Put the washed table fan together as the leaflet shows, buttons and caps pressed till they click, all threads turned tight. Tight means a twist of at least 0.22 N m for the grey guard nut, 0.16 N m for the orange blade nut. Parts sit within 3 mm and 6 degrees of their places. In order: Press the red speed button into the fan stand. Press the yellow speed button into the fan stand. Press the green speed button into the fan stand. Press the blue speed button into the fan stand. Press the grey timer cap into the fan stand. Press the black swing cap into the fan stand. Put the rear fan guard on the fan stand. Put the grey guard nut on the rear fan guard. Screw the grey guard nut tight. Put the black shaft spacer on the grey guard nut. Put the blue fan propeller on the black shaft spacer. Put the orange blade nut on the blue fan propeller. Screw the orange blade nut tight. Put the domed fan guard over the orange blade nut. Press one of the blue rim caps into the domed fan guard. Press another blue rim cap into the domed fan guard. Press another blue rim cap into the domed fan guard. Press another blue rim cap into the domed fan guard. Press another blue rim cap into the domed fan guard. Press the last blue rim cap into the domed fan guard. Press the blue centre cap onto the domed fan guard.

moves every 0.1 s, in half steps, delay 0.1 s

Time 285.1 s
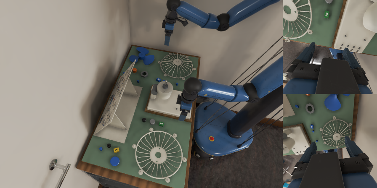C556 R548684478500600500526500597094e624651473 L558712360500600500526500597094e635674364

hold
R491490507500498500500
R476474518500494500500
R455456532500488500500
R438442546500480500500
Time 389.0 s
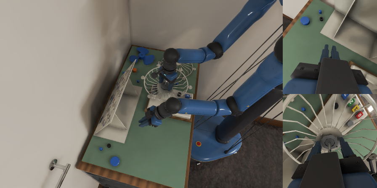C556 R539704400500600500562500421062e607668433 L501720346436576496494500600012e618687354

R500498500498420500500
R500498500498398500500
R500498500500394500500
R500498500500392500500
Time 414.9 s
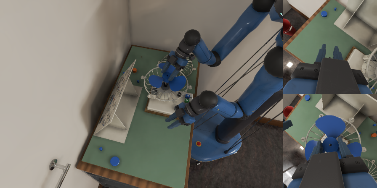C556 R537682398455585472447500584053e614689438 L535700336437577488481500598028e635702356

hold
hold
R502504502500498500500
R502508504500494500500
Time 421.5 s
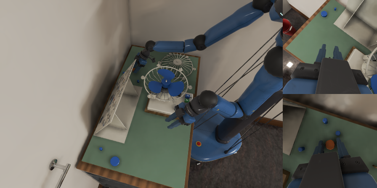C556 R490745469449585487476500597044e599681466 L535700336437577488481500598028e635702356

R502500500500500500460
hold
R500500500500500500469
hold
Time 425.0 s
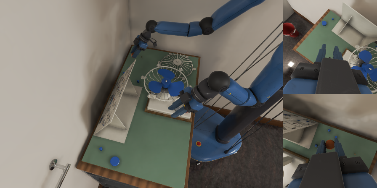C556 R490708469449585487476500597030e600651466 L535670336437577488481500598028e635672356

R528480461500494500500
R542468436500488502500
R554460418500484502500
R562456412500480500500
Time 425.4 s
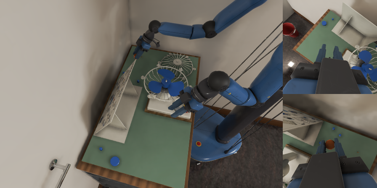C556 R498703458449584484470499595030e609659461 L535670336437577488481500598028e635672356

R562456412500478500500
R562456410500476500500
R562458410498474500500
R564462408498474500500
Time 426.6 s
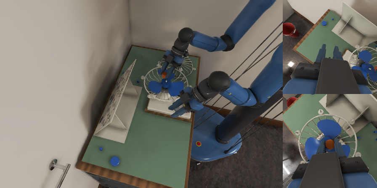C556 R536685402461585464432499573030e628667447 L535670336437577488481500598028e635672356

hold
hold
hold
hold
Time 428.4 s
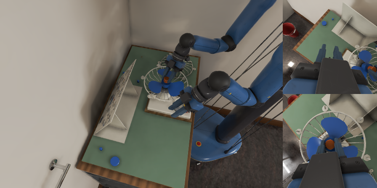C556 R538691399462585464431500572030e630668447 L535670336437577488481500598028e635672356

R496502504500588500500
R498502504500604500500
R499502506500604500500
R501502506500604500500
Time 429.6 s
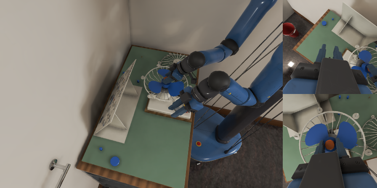C556 R537691401452585522541500591038e627664434 L535670336437577488481500598028e635672356

R502502496496414476500
R502500498497396472500
R502500500503394472500
R502500500509394473500
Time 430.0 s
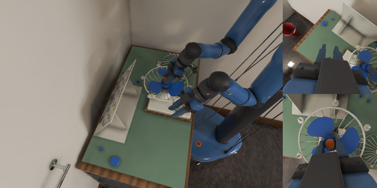C556 R538691400463593493479499598038e624664440 L535669336437577488481500598028e635672356

R502502498516392474500
R502504496520392478500
R504502498524394482500
R504502502527394487500
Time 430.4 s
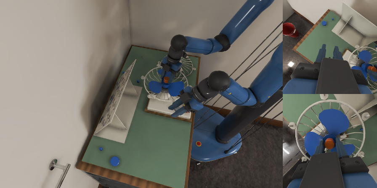C556 R538692400491599487414499551038e612657438 L535670336437577488481500598028e635672356

R504502502527394493500
R502502502516394500500
R502500502506392501500
R500500502502392500500
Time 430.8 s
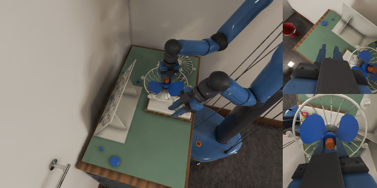C556 R539692400500600499402500483038e608654434 L535670336437577488481500598028e635672356

R500500500500402500461
R500500500500440500500
R500498500500478500500
hold
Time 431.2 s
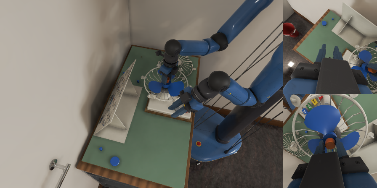C556 R539693400500600500434500425038e608654434 L535670336437577488481500598028e635672356

hold
R500500500
R500500500500510500500
R500500500500550500500
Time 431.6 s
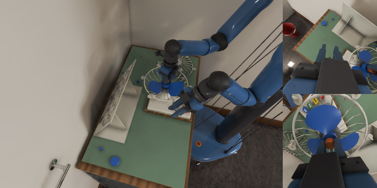C556 R539692400500600500435500424030e608654434 L535670336437577488481500598028e635672356

R500500500500594500500
R500500500500612500500
R500500500500616502500
R500500500500616502500
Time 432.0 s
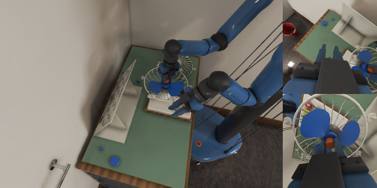C556 R539692400500600500404500473030e608654434 L535670336437577488481500598028e635672356

R500500500500616500500
R500500500500618500500
R500500500500618502500
R500500500500616500500
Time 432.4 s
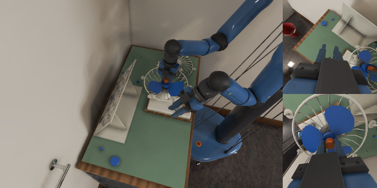C556 R539693400500600500426500567030e608654434 L535670336437577488481500598028e635672356

R500500500500616500500
R500500500500616500500
R500500500500618500500
R500500500500618500500
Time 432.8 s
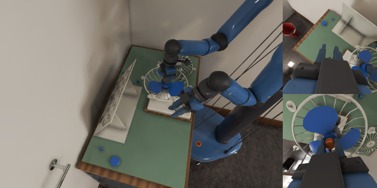C556 R539693400500600500506500600030e608654434 L535670336437577488481500598028e635672356

R500500500500616500500
R500500500500616500500
R500500500500618500500
R500500500500616500500
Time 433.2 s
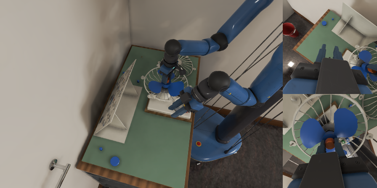C556 R539693400500600500574500567030e608654434 L535670336437577488481500598028e635672356

R500500500500616500500
R500500500500616500500
R500500500500618500500
R500500500500618500500
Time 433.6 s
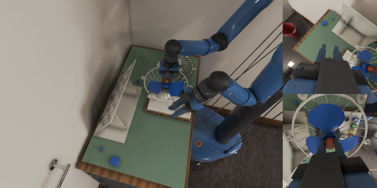C556 R539693400500600500596500473030e608654434 L535670336437577488481500598028e635672356

R500500500500608500510
R500500500500566500508
R500500500500522500500
R500500500500504500500
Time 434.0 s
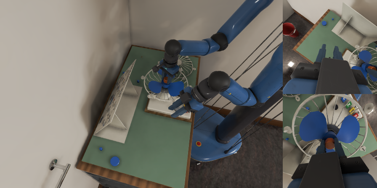C556 R539693400500600500562500421036e608654434 L535670336437577488481500598028e635672356

R500498500500492500500
R500498500500450500500
R500498500500406500500
R500498500500388500500
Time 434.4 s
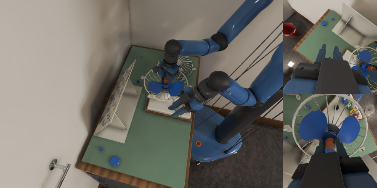C556 R539693400500600500573500432038e608654434 L535670336437577488481500598028e635672356

R502496500500384500500
R502498500500382500500
R500500500500382500500
R500500500500384500500
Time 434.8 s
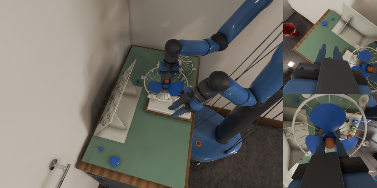C556 R539692400500600500599500513038e608654434 L535670336437577488481500598028e635672356

R500500500500384500500
R500502500500384500500
R500502500502384500500
R500502502502384500500
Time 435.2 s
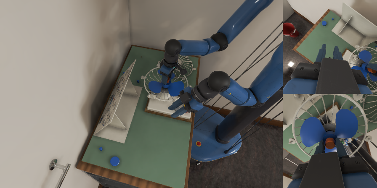C556 R539693400500600500542500591038e608654434 L535670336437577488481500598028e635672356

R500500500500382500500
R502500500500384500500
R502498500500384500500
R500498500500384500500
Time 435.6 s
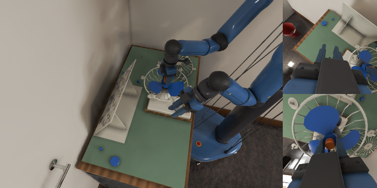C556 R539693400500600500456500590038e609654434 L535670336437577488481500598028e635672356

R500500500500384500500
R500500500502382500500
R500500500502382500500
R500500500500384500500
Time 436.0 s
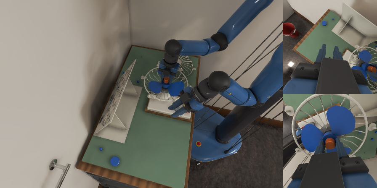C556 R539693400500600500405500532038e608654434 L535670336437577488481500598028e635672356

R500500500500384500500
R500498500500384500500
R500498500500392500461
R500500500500432500500
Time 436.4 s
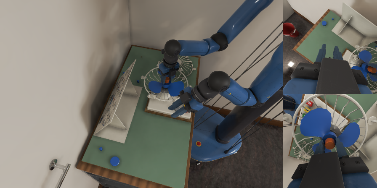C556 R539693400500600500421500438038e608654434 L535670336437577488481500598028e635672356

hold
hold
R500498500
hold
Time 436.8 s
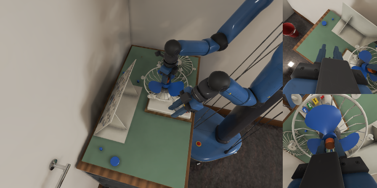C556 R539693400500600500435500424031e608654434 L535670336437577488481500598028e635672356

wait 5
R500496500
hold
hold
R500496500500548500500
R500496500500598500500
R500496500500616500500
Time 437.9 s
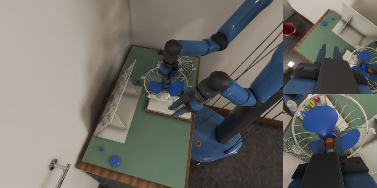C556 R539693400500600500412500453031e608654434 L535670336437577488481500598028e635672356

R500496500500618500500
R500496500500616500500
R500496500500616500500
R500496500500616500500
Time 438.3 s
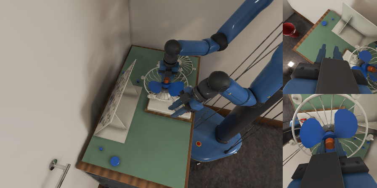C556 R539693400500600500404500528031e608654434 L535670336437577488481500598028e635672356

R500496500500616500500
R500496500500618500500
R500496500500618500500
R500496500500616500500
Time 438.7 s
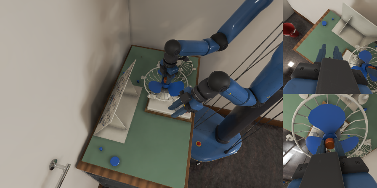C556 R539693400500600500462500593031e608654434 L535670336437577488481500598028e635672356

R500496500500616500500
R500496500500616500500
R500496500500616500500
R500496500500616500500
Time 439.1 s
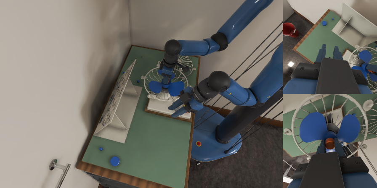C556 R539693400500600500548500588031e608654434 L535670336437577488481500598028e635672356

R500496500500618500500
R500496500500618500500
R500496500500616500500
R500496500500616500500
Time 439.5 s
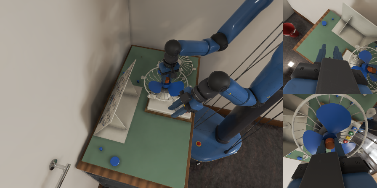C556 R539693400500600500598500517031e608654434 L535670336437577488481500598028e635672356

R500496500500618500500
R500496500500618500500
R500496500500608500510
R500496500500566500508
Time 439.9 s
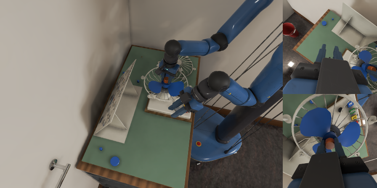C556 R539693400500600500576500435031e608654434 L535670336437577488481500598028e635672356

R500496500500524500500
hold
R502500502500492500500
R502500500500450500500
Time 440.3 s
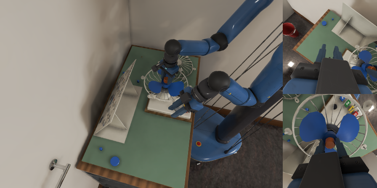C556 R539692400500600500562500421039e608654434 L535670336437577488481500598028e635672356

R502500500500406500500
R502498500500386500500
R500498500500382500500
R500498500500384500500
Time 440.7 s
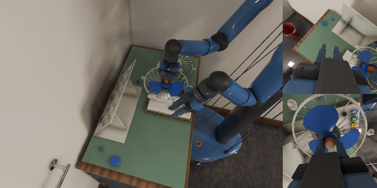C556 R539692400500600500600500491039e608654434 L535670336437577488481500598028e635672356

R500500500500384500500
R500500502502382500500
R500500502502384500500
R502502500500384500500
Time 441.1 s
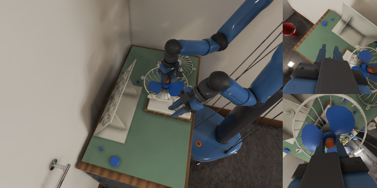C556 R539692400500600500577500564039e608654434 L535670336437577488481500598028e635672356

R502502500500384498500
R500500500500384500500
R500500500500382500500
R500500500500382500500
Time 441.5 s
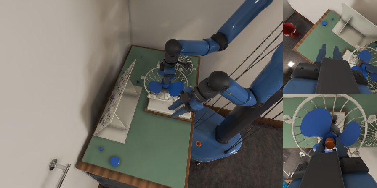C556 R539693400500600500499500600039e608654434 L535670336437577488481500598028e635672356

R500500500500384500500
R500500500500384500500
R500500500500384500500
R500498500500384500500
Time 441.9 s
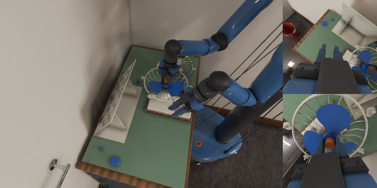C556 R539693400500600500421500562039e608654434 L535670336437577488481500598028e635672356

R500498500500384500500
R502498500500384500500
R502500500500384502500
R500500500500382502500
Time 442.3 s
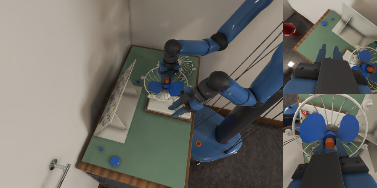C556 R539693400500600500402500478039e608654434 L535670336437577488481500598028e635672356

R500500500502390500461
R500500500500434500500
R500500500500478500500
hold
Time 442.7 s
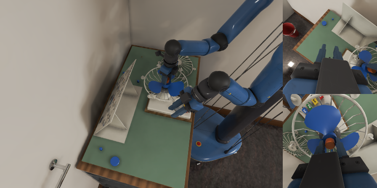C556 R539693400500600500434500424039e608654434 L535670336437577488481500598028e635672356

hold
hold
R500498500500508500500
R500498500500550500500
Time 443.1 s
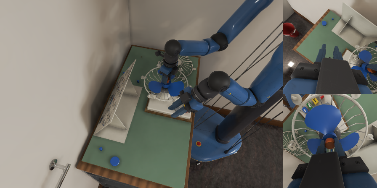C556 R539693400500600500434500425031e608654434 L535670336437577488481500598028e635672356

R500498500500594500500
R500498500500612500500
R500498500500616500500
R500498500500616500500
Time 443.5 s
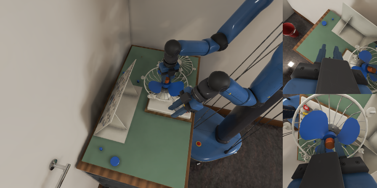C556 R539693400500600500401500484030e608654434 L535670336437577488481500598028e635672356

R500498500500616500500
R500498500500616500500
R500498500500616500500
R500498500500618500500
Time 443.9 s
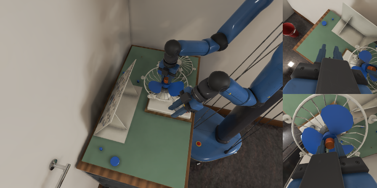C556 R539693400500600500426500567030e608654434 L535670336437577488481500598028e635672356

R500498500500618500500
R500498500500616500500
R500498500500616500500
R500498500500618500500
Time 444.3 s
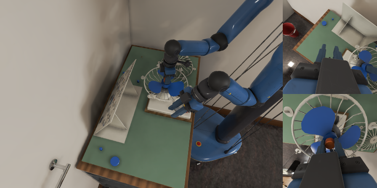C556 R539693400500600500517500599030e608654434 L535670336437577488481500598028e635672356

R500498500500616500500
R500498500500616500500
R500498500500618500500
R500498500500618500500
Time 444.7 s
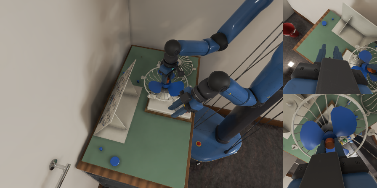C556 R539693400500600500587500549030e608654434 L535670336437577488481500598028e635672356

R500498500500616500500
R500498500500616500500
R500498500500616500500
R500498500500618500500
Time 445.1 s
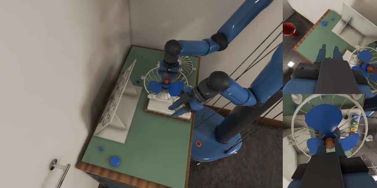C556 R539693400500600500596500473030e608654434 L535670336437577488481500598028e635672356

R500498500500610500500
R500498500500568500500
hold
hold
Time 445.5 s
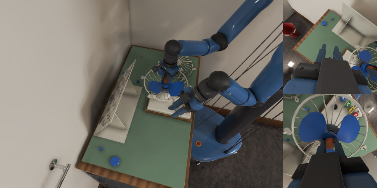C556 R539693400500600500562500421030e608654434 L535670336437577488481500598028e635672356

R500498500500500500500
R500498500500500500510
R500498500500500500508
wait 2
R502500500500492500500
